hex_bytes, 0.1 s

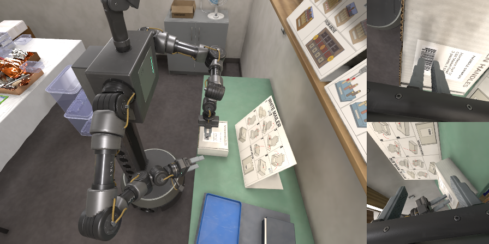R 56 846 472, 88 22 42, -26 97 3, 80. L 122 895 684, 1 98 -18, 99 -3 -12, 14. Base. Camera 978, -2 75 66, 100 2 0

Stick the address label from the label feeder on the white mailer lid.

8008008008008008004598097F5828800800800DFF800800800
